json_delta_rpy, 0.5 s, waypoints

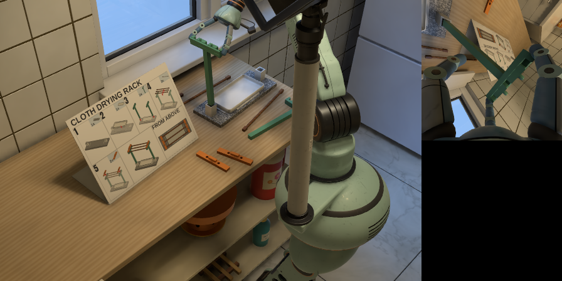R 527 -98 307, -3 73 -69, -2 69 73, 130, tips 0 -59 149, 73 35 147, -72 34 147. Base. Camera -539 1035 1289, 51 -54 -67, -72 -69 0

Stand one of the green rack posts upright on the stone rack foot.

{"arm": {"position": {"x": -0.5, "y": -2.9, "z": -10.6}, "grip": 0.82, "thumb": {"thumb_x": 0.0, "thumb_y": -0.6, "thumb_z": 0.2}, "index": {"index_x": -16.2, "index_y": -2.6, "index_z": 4.7}, "middle": {"middle_x": 16.4, "middle_y": -2.5, "middle_z": 4.7}}, "base": {"forward": 0.1, "left": 0.0, "turn_left": 0.0}}
